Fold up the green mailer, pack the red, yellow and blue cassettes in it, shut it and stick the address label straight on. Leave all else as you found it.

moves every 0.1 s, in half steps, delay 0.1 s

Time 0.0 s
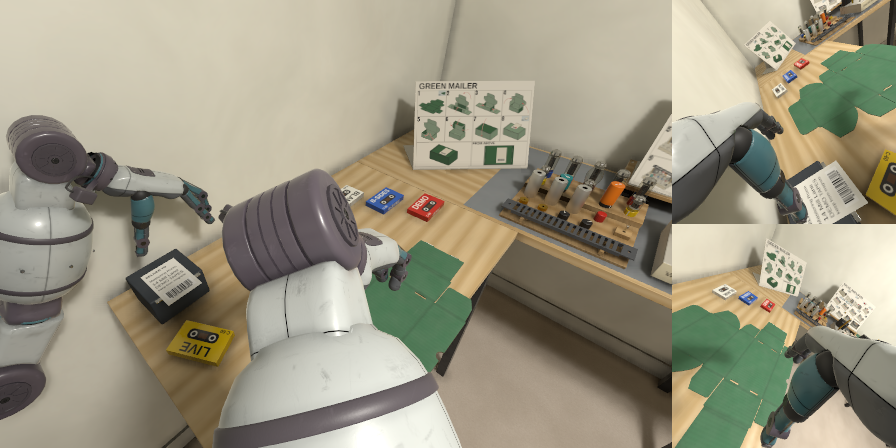C539 R503599323500600500567500574119t521486652i530630654m506630655e504588198 L412612378500600500433500426119t521513652i530370654m506370654e342649319

hold
R500490500e509470492 L500490500e497492506
R500468500501500499500e517424483 L501470501501500499500e491474511
R501444501503500497500e517392478 L503448503503500497500e486452514
R500444500e509392477 L500446500e480444508
R499458499e500406480 L499458499e475446500
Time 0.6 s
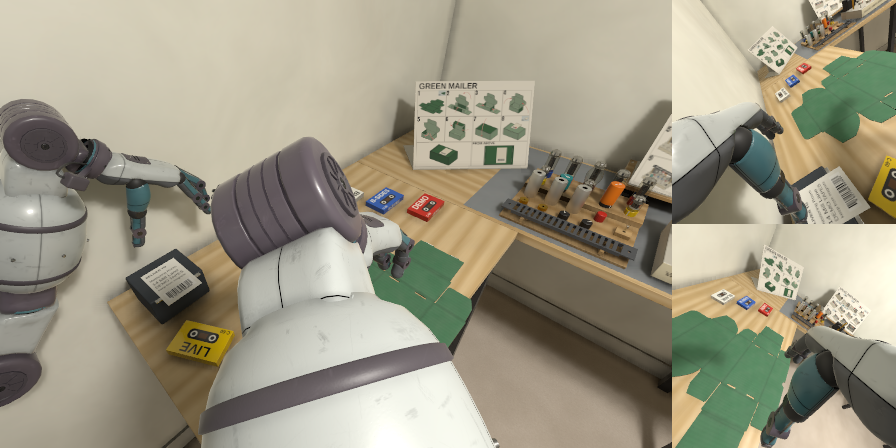C539 R503590324501600501567499574119t521486652i530630654m506630655e507575195 L412604379501600501433501426119t521513652i530370654m506370654e341644322

R500500500500500500500e500500500 L500500500500500500500
hold
hold
hold
hold
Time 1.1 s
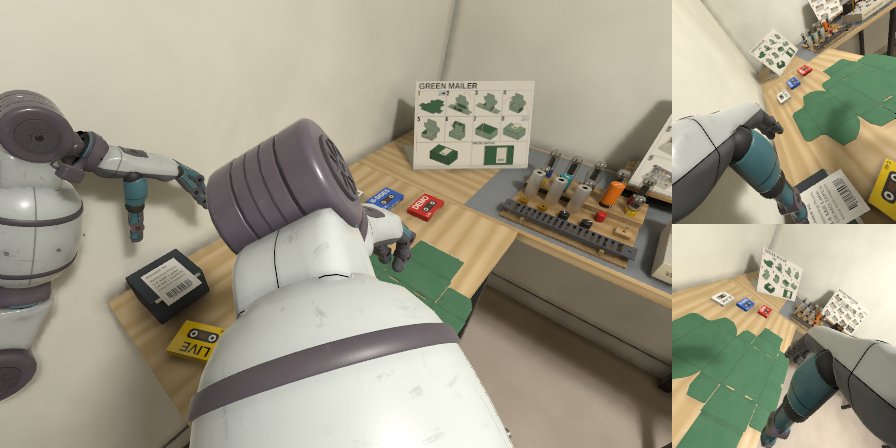C539 R503589324501600501567499574119t521486652i530630654m506630654e507569194 L413603379501600501433501426119t521513652i530370654m506370654e340640322

hold
B500499500
B500497501
B499495503
B499493505
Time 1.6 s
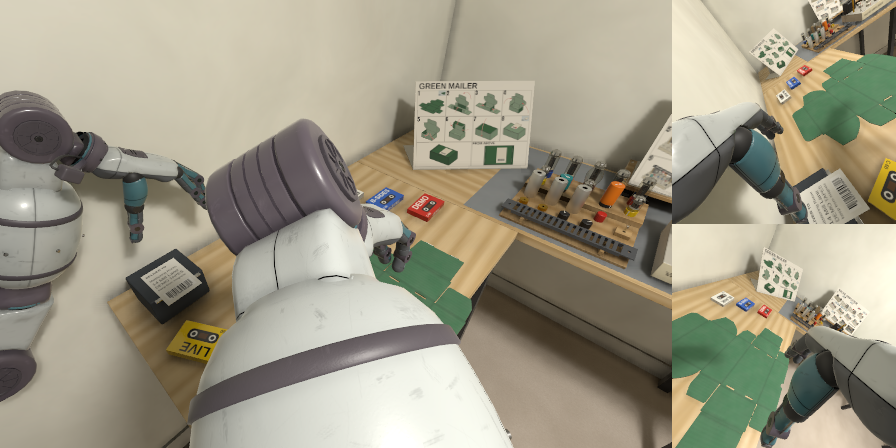C539 R503589324501600501567498574119t521486652i530630654m506630654e508569194 L413603378501600501433502426119t521513652i530370654m506370654e340640322

B498490507
B498487509
B497485510
B497483512
B497480513
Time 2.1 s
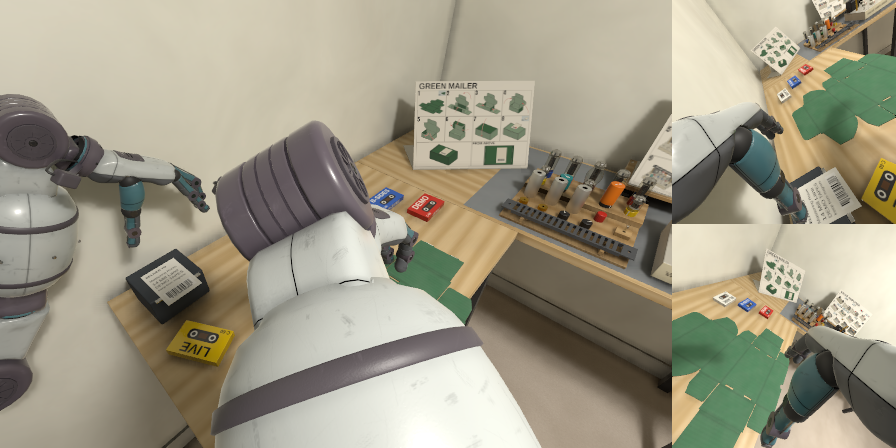C539 R504589323501600501565499576119t521486652i530630654m506630654e512569194 L412603375501600501435502424119t521513652i530370654m506370654e342640317

B497478515
B496476516
B496474518
B496472519
B495470520
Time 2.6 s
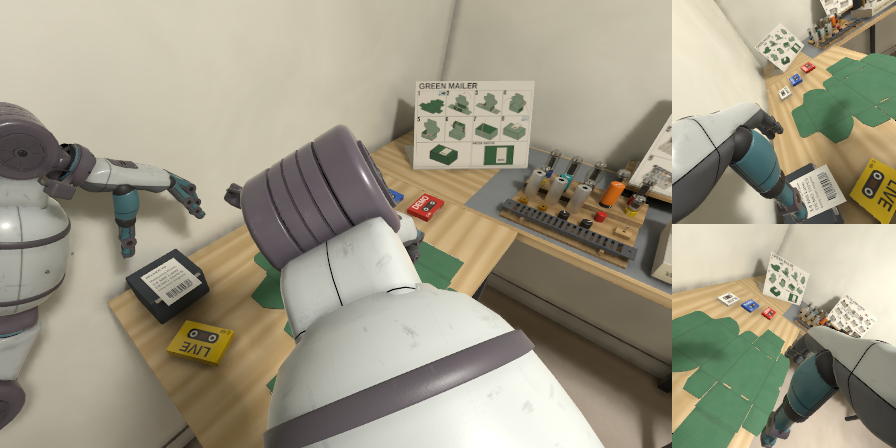C539 R507589322501600501560499580119t521486652i530630654m506630654e522569194 L412602369501600501440502420119t521513652i530370654m506370654e345640307

B495468521
B495466522
B495465523
B494464525
B494463526
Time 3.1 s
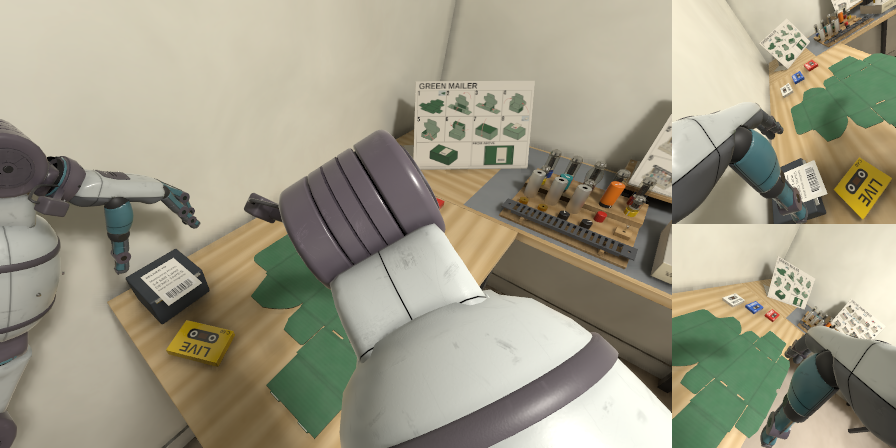C539 R512589321501600501554499584119t521486652i530630654m506630654e536569194 L413602360501600501446502416119t521513652i530370654m506370654e351640293

B494461526
B494460526
B494460527
B494459528
B494458528
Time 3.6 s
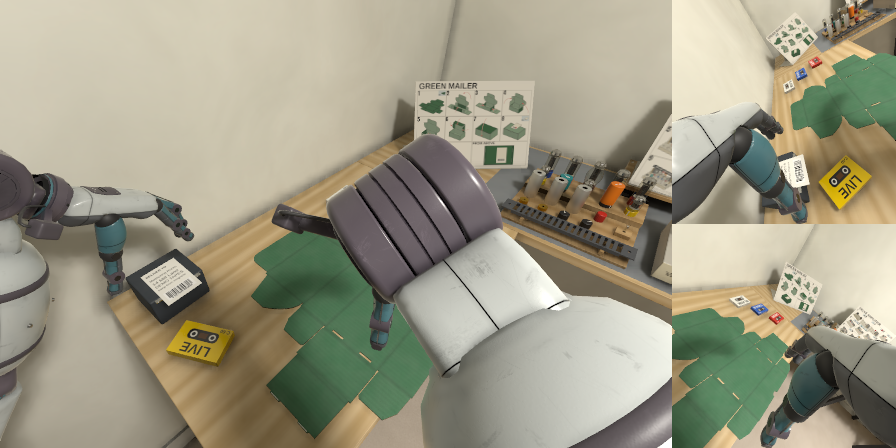C539 R517589320501600501545498589119t521486652i530630654m506630654e553569197 L415602350501600501455502411119t521513652i530370654m506370654e359640278

B494458528
B494458528
B494458528
B494458528
B494459528
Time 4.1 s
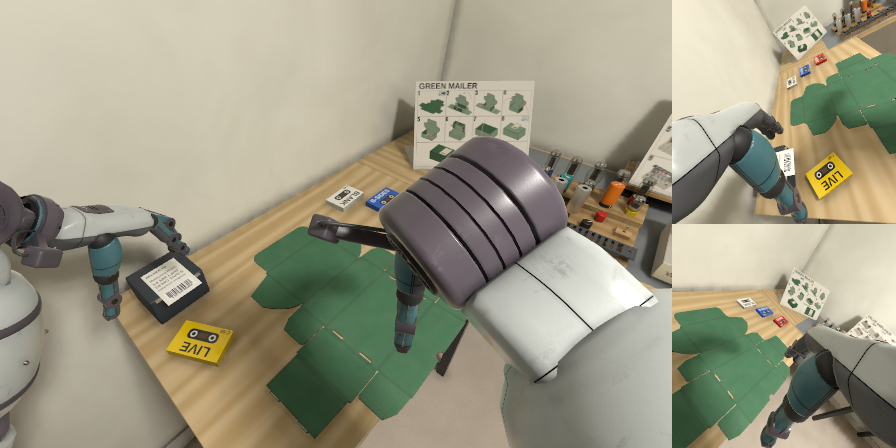C539 R522589320501600501536498593119t521486652i530630654m506630654e571569201 L418602339501600501464502407119t521513652i530370654m506370654e370640262

B494459528
B494459527
B494460527
B494461526
B494462526
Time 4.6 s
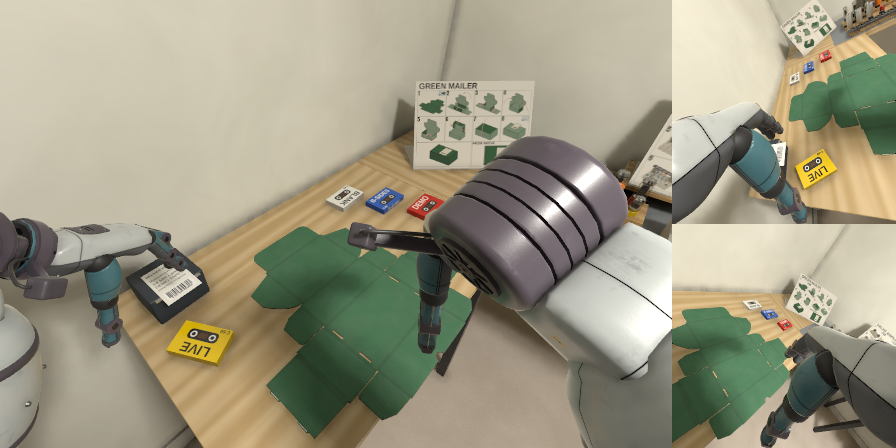C539 R527589321501600501526498596119t521486652i530630654m506630654e588569207 L422602329501600502474502404119t521513652i530370654m506370654e382640247

B494463525
B495465524
B495466522
B495468521
B495469521
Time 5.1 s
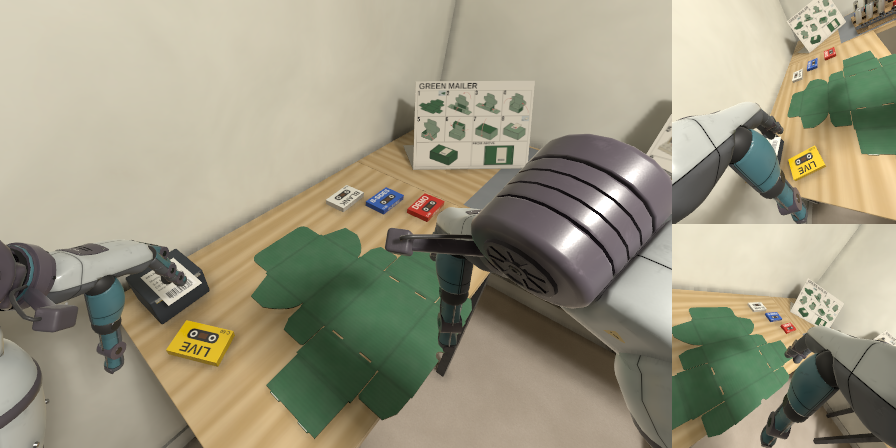C539 R532589322501600501518499598119t521486652i530630654m506630654e602569214 L426602321501600502482502402119t521513652i530370654m506370654e394640235

B496471520
B496473518
B496475516
B496477515
B496480514
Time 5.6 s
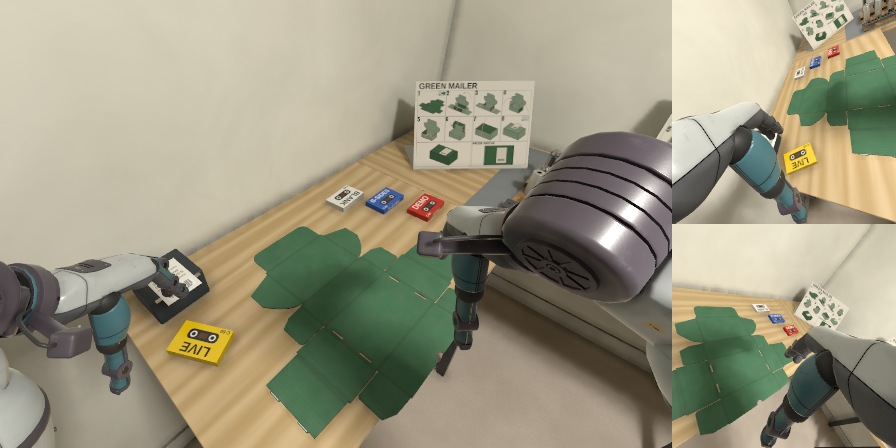C539 R535589323501600501511499599119t521486652i530630654m506630654e613569220 L430602314500600502489502401119t521513652i530370654m506370654e403640227

B497482513
B498484511
B498486509
B498489507
B498492506
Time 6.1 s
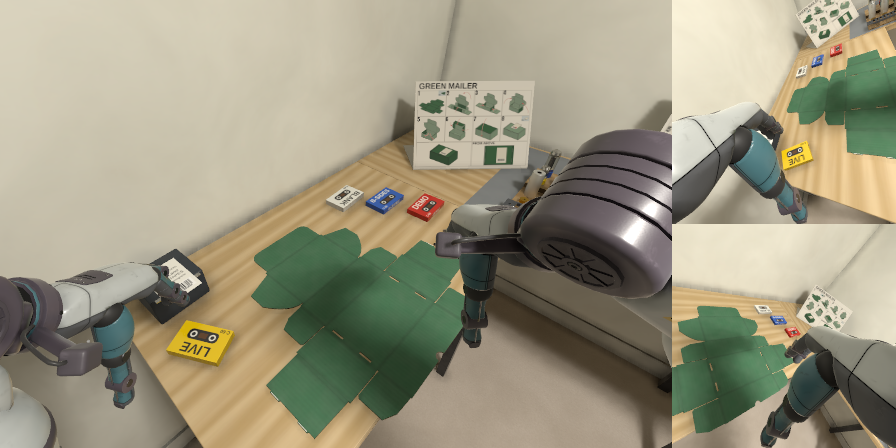C539 R537589323501600501507499600119t521486652i530630654m506630654e620569224 L432602311500600502493502400119t521513652i530370654m506370654e410640222

B499494504
hold
B500498501
hold
B500497502
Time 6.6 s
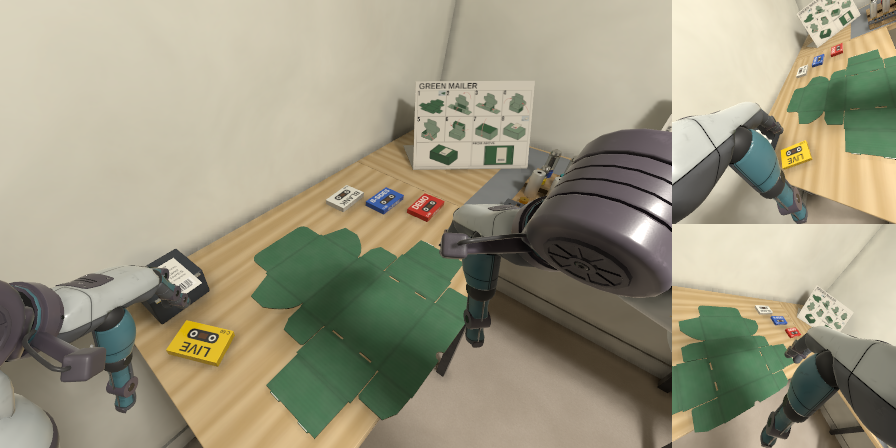C539 R538589324501600501506498600119t521486652i530630654m506630654e622569225 L433602310500600502494502400119t521513652i530370654m506370654e412640220

B501495504
B501492505
B501491506
B501489507
B502487509
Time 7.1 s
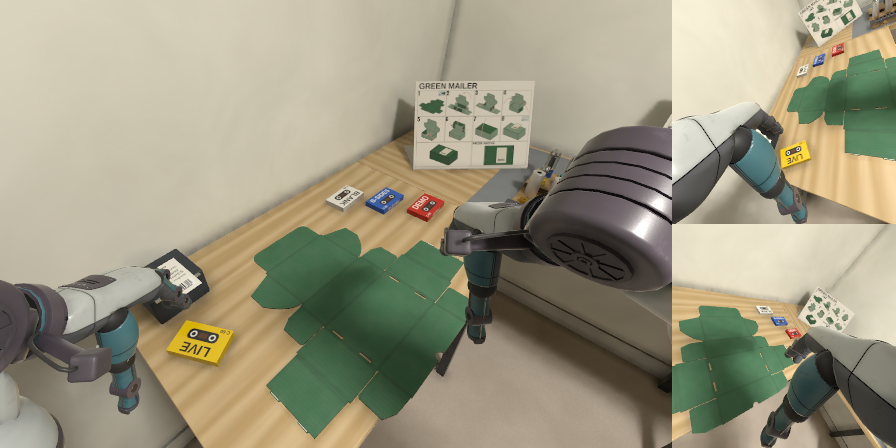C539 R539589325501600501504498600119t521486652i530630654m506630654e624569228 L434602309500600502495502400119t521513652i530370654m506370654e414640220

B502485510
B502483511
B503482512
B503480514
B503478515
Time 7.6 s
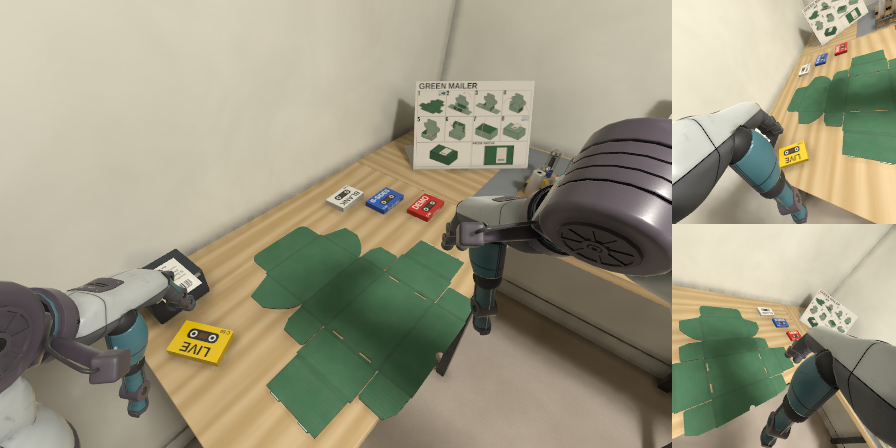C539 R541589328500600502501498600119t521486652i530630654m506630654e629569234 L437602309500600502499502400119t521513652i530370654m506370654e420640218

B503477516
B504475517
B504474518
B504472519
B504471519
